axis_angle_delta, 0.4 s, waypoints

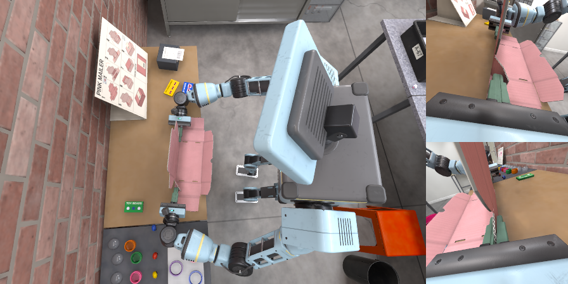R 528 -111 35, -1 96 -26, 100 0 -1, 2. L 510 144 42, 0 -93 -37, -100 0 0, 0. Base. Camera 388 207 1092, -3 -29 -96, -100 -7 6

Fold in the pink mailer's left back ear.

right position: 0.1 0.0 -0.2; rotation: -0.74 -0.23 -0.63 0.9; gripper: 0.0
left position: -2.4 -4.3 -0.2; rotation: -1.00 0.05 0.03 5.3
base: 0.0 0.0 0.0
